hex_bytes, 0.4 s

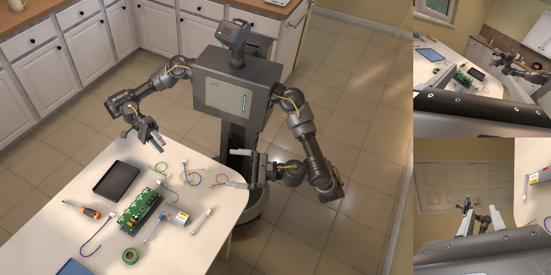R -175 940 762, 65 15 -74, -26 96 -3, 34. L 85 882 623, -98 7 17, 15 -21 96, 110. Base. Camera 1232, 0 76 65, 100 0 0

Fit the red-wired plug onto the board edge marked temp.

5A7770AE672D57DA6EB1A800800800800800800000800800800
